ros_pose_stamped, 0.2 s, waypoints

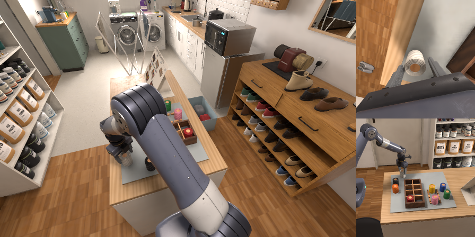R 496 266 73, 0 -1 -100, 64 -77 0, 66. Base. Camera 20 131 748, 68 -21 -70, -29 -96 0
pose: {position: {x: 0.4961, y: 0.2662, z: 0.0728}, orientation: {x: 0.940, y: 0.341, z: -0.001, w: 0.003}}
gripper: {position: 0.0657}
base: {forward: 0.0000, left: 0.0000, turn_left: 0.000}

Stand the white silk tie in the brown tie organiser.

pose: {position: {x: 0.4954, y: 0.2656, z: 0.0729}, orientation: {x: 0.940, y: 0.341, z: -0.001, w: 0.003}}
gripper: {position: 0.0437}
base: {forward: 0.0000, left: 0.0001, turn_left: 0.000}
